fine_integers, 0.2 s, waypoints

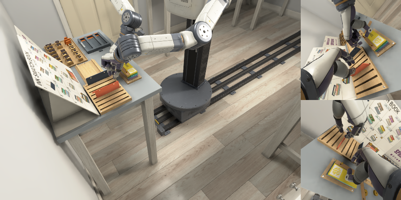R 608 26 873, -2 6 -100, 98 -21 -4, 14, tips 17 27 107, 17 68 108, 6 44 74, -10 40 66, -22 39 59. L 711 91 914, 28 -15 -95, 22 97 -9, 12, tips 15 -34 124, 23 -60 125, 7 -61 126, -10 -40 66, -21 -39 59. Base. Camera 1072 717 1467, -46 -51 -72, -69 72 -6
60846,2597,87292,-23920,-19372,-300,1382,1711,2691,10656,1712,6774,10821,616,4373,7375,-992,4034,6604,-2156,3946,5920,71104,9076,91382,3012,28224,-1804,1159,1493,-3370,12426,2324,-6004,12537,653,-6055,12556,-986,-4019,6586,-2108,-3896,5926,0,0,0

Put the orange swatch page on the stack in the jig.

57084,-4388,94658,-15991,-24079,-3145,1402,1685,2624,10640,1759,6738,10857,615,4394,7368,-1000,4008,6604,-2082,3909,5924,71171,8228,88733,2995,28220,-1857,1286,1489,-3326,12450,2335,-6070,12552,655,-6058,12553,-992,-4027,6566,-2078,-3899,5926,-67,23,-3
